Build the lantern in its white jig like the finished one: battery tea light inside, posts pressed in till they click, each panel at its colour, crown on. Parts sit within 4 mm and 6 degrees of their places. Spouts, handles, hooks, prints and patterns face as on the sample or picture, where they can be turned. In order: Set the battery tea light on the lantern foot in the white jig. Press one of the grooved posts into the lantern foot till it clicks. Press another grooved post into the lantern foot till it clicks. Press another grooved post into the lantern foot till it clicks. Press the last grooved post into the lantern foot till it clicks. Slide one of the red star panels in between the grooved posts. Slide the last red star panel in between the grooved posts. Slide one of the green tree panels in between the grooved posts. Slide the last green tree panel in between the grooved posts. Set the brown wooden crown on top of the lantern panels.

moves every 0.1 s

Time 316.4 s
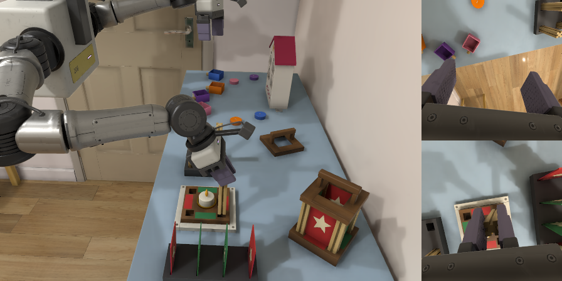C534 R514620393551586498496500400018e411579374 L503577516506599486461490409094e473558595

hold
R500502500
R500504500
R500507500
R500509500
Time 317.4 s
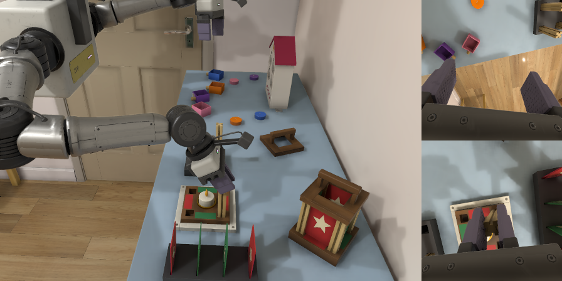C534 R514626393551586498496500400018e411581374 L503577516506599486461490409094e473557595

R498516501
R498520501
R498522501
R498523501500500501500
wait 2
R498517501
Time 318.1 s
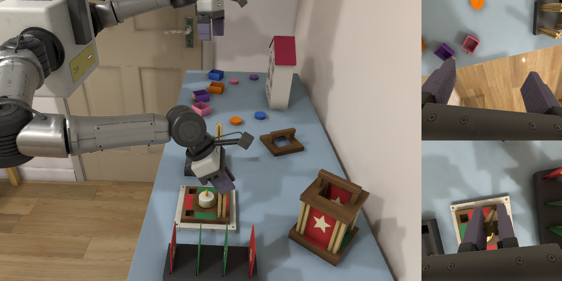C534 R514626393551586498496500400018e411580374 L503577516506599486461490409094e473558595

R499512501
R500506500
R500501500500500501516
R500500500
hold
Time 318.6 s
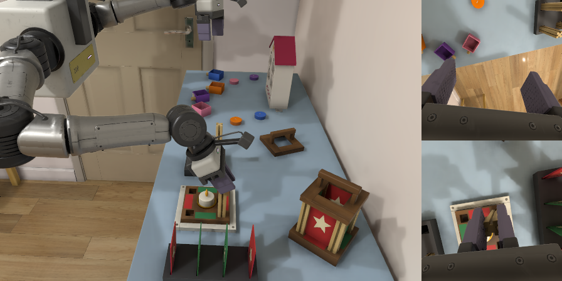C534 R514626393551586498496500400018e412580374 L503577516506599486461490409094e473558595

hold
hold
hold
hold
hold
R500494500
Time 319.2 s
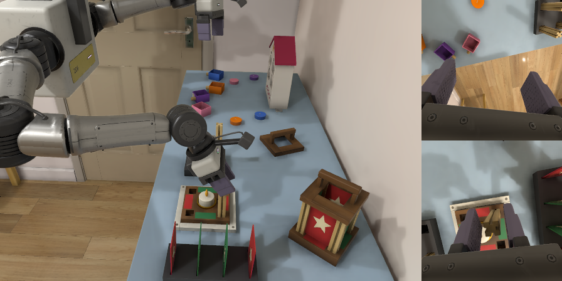C534 R514626393550587498496500400034e412580374 L503577516506599486461490409094e473557595

R500486500
R500478500
R500474501
R496479509
R492487520
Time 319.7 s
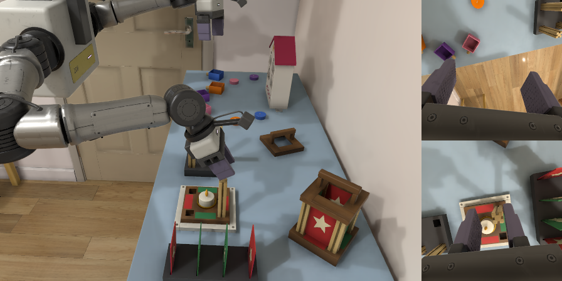C534 R514615394550586498496500400034e411578374 L503577516506599486461490409094e473557595

R486493533
R482496543
R480498548
R479499549e504496502
R479501549501500501500e508495503
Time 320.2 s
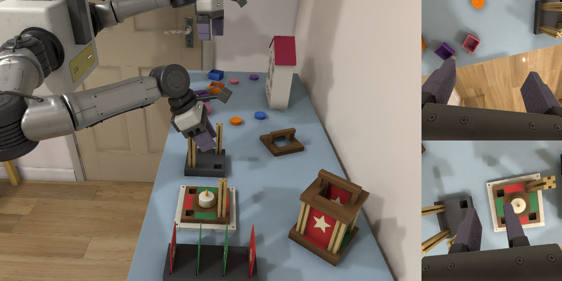C534 R502612419550586498496500400034e411577374 L503577516506599486461490409094e473557595

R479501549
R481505546500499501500
R483508541
R488510528
R494510515501500501500
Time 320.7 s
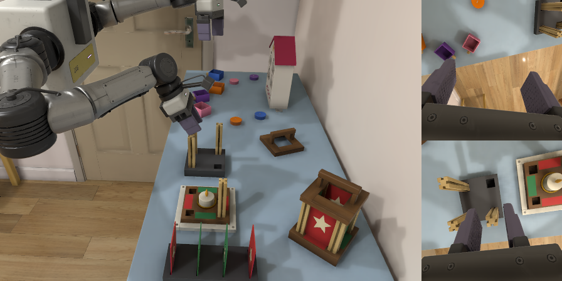C534 R493616440549587498497500400034e418577377 L503577516506599487461490409094e473557595

R498507505
hold
hold
hold
R500505500499500500500
R500512500
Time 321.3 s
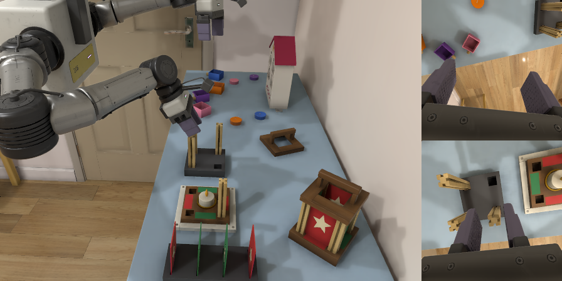C534 R493618440549587498497500400034e419578378 L503577516506599486461490409094e473557595

R500517500
R500519500
R500516500
R500512500
R500506500e500498499
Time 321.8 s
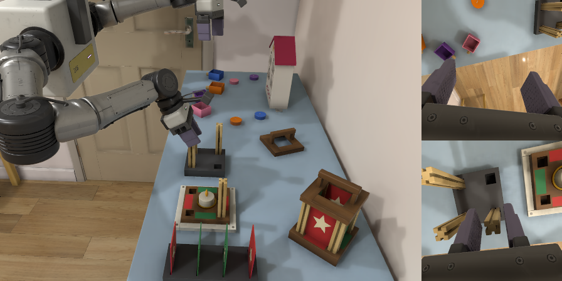C534 R493627440549587498497500400034e419581378 L503577516506599486461490409094e473557595

hold
hold
R500500500500500500466
hold
hold
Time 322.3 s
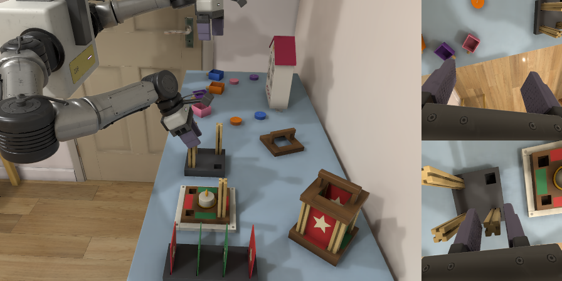C534 R493627440549587498497500400034e419580378 L503577516506599486461490409094e473558595

hold
hold
hold
hold
hold
R500495500
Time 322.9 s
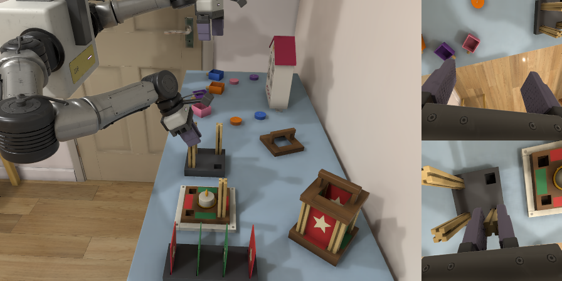C534 R493627440549587498497500400018e419580378 L503577516506599486461490409094e473558595

R500490500
R500482500
R500476498
R500476490
R500481479
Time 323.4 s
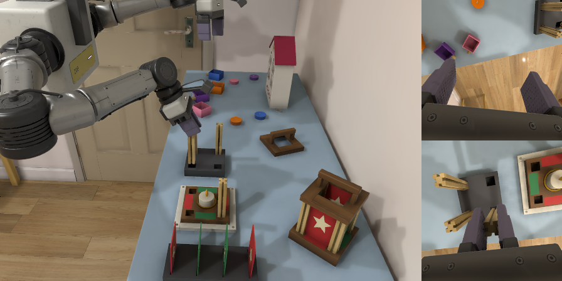C534 R493617439549587498497500400018e418577377 L503577516506599486461490409094e473558595

R501486465
R501491455
R501495451
R501498450e471499492
R501500450
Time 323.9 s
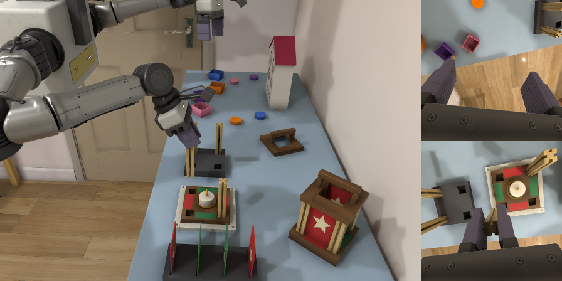C534 R494613415549587499497500400018e403577372 L503577516506599486461490409094e473558595

R501503451
R501510456
R501514464
R500515477
R500513490
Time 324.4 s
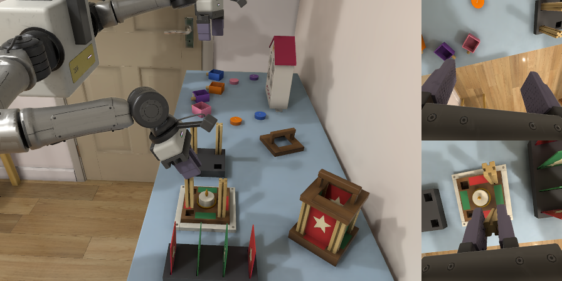C534 R495618394549587498497500400018e394578370 L503577516506599486461490409094e473557595

R500507498
R500502500
hold
hold
R500503500
R500506500
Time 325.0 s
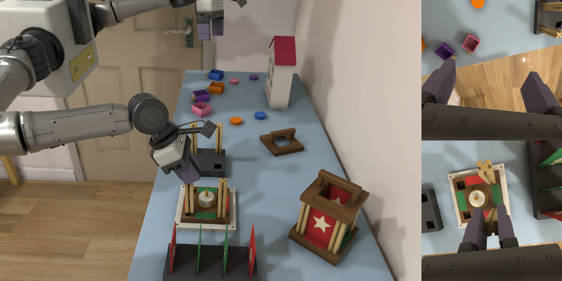C534 R495620393549587498497500400018e394579370 L503577516506599486461490409094e473557595

R499508500
R499510500
R500512500
R500513500
R499512501
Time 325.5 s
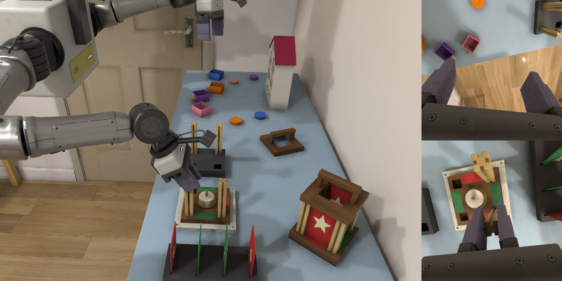C534 R495626393549587498497500400018e394580370 L503577516506599486461490409094e473557595

R499512501
R498516501
R498519501
R498520501
hold
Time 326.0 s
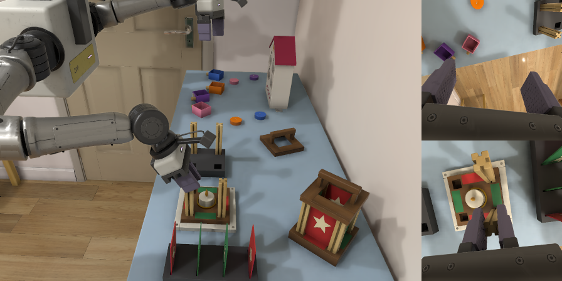C534 R495626393549587498497500400018e394580370 L503577516506599486461490409094e473557595

hold
R498515501
R499511501
R500506501
R500502500500501501516
R500501500
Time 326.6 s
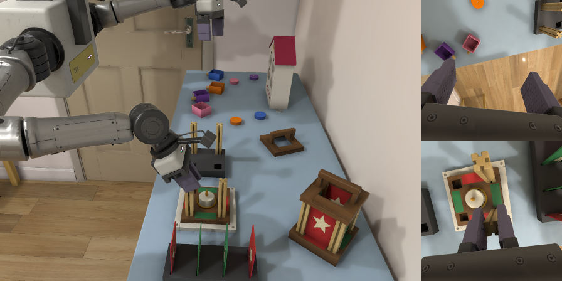C534 R495626393549587498496500400018e394580370 L503577516506599486461490409094e473558595

hold
hold
hold
hold
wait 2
R500493500
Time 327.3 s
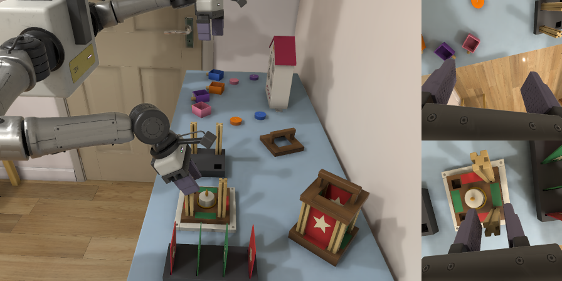C534 R495626393548587498496500400034e394580370 L503577516506599486461490409094e473557595

R500485500
R500478500
R500475502
R503480510
R507487521
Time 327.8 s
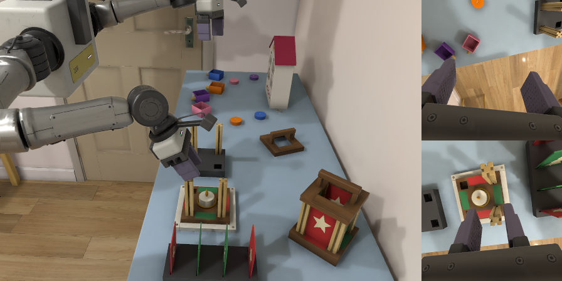C534 R495615395548587498496500400034e395578370 L503577516506599486461490409094e473557595

R511492536500500499500e522494504 Le500500500
R514496546
R515497551
R516499553
R516500553
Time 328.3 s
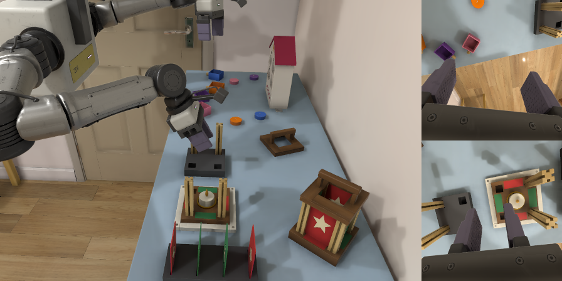C534 R502613419549587498496500400034e412576375 L503577516506599486461490409094e473557595

R516500553501499499500
R516501552e541495521
R515502552
R515504549
R513507544
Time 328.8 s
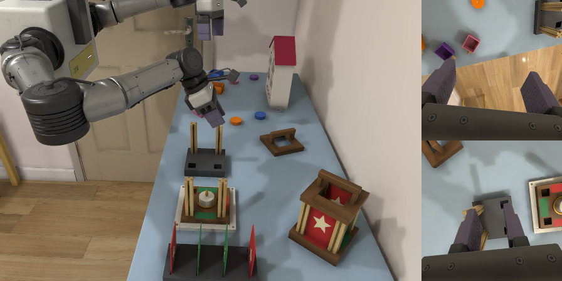C534 R510614448550587499496500400034e434575387 L503577516506599487461490409094e473557595

R509508531
R505509517
R502506506
hold
hold
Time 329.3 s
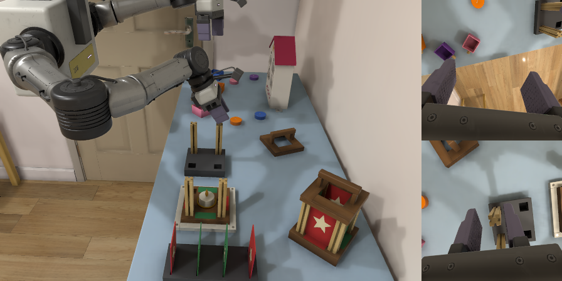C534 R513617457550587499497500400034e441577392 L503577516506599486461490409094e473557595

R499506499499500499500
R499513500
R500518500
R501519500e500504499
R500517500e499504499
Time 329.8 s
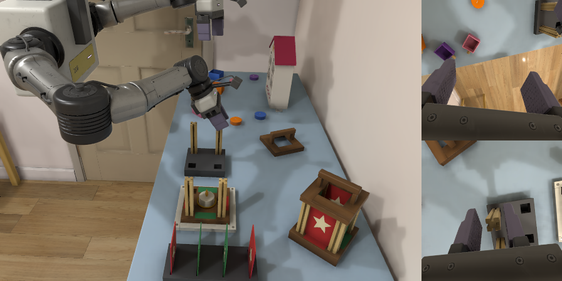C534 R513623457551586498497500400034e441579392 L503577516506599486461490409094e473558595

R500511500
R500506500
hold
hold
R500500500500500500466
hold
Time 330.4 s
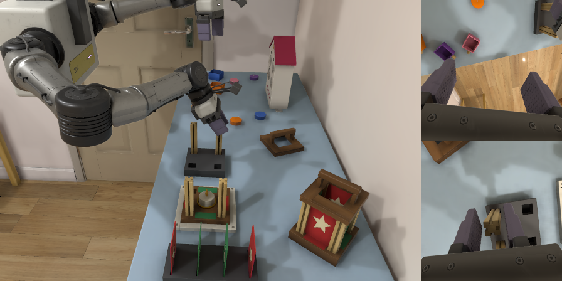C534 R513627457551586498497500400034e441581392 L503577516506599486461490409094e473557595

hold
hold
hold
hold
hold
hold
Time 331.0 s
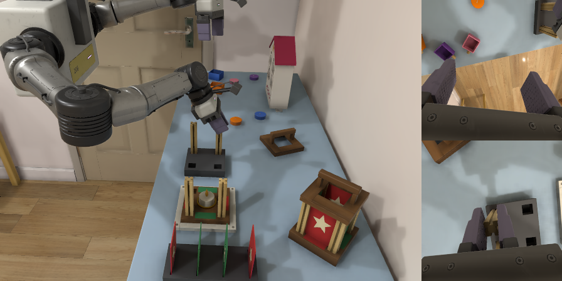C534 R513627457551586498497500400018e441581392 L503577516506599486461490409094e473557595

R500495500
R500488500
R500481500
R500478498
R500482491
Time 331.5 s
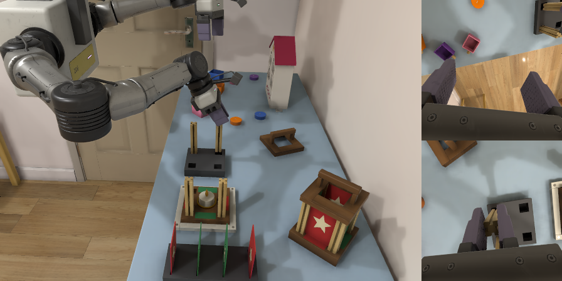C534 R513619457551586498497500400018e441578392 L503577516506599486461490409094e473557595

R501488481
R501493469
R502495460
R502497454e475498483
R502499452e472498482
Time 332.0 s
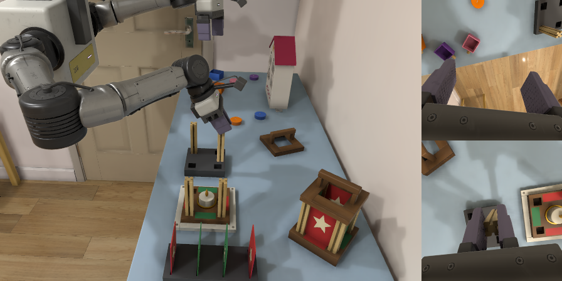C534 R514616439551586498497500400018e431576384 L503577516506599486461490409094e473557595

R501500452e473500484
R501501453e477503487
R502504457e480502490
R502508463
R501509476
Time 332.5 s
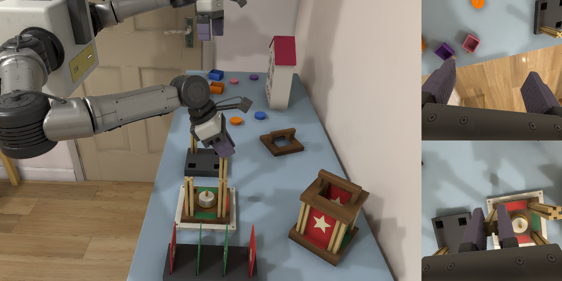C534 R515618414551586498497500400018e419577378 L503577516506599486461490409094e473557595

R500509489
R500506496
hold
hold
hold
R500502501
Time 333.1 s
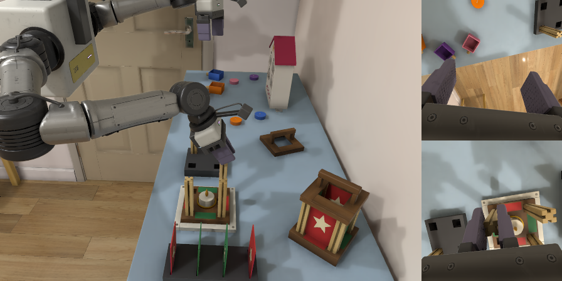C534 R515620412551586498496500400018e418578377 L503577516506599486461490409094e473557595

R500505501501501499500
R500508501
R500511500
R500512500
R499515500
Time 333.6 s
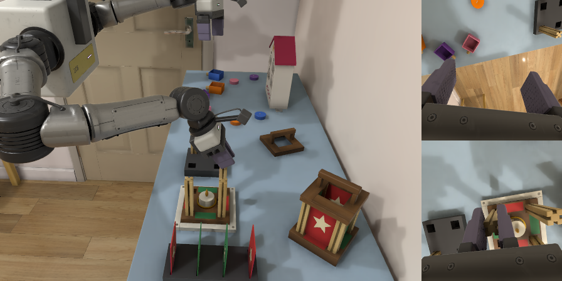C534 R515624412551586498496500400018e418580377 L503577516506599486461490409094e473557595

R499514501500500500500
R499513501
R498516500
R498520500
hold
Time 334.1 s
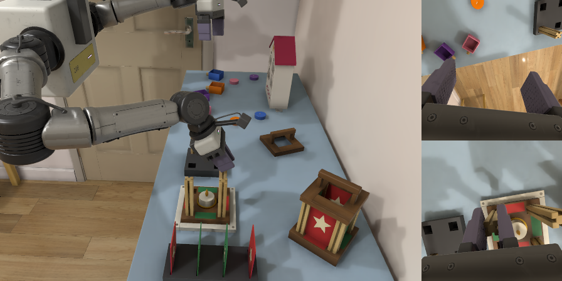C534 R515626412551586498496500400018e418580377 L503577516506599486461490409094e473557595

hold
R498516501
R499511500
R499506500
R500502500500500500516
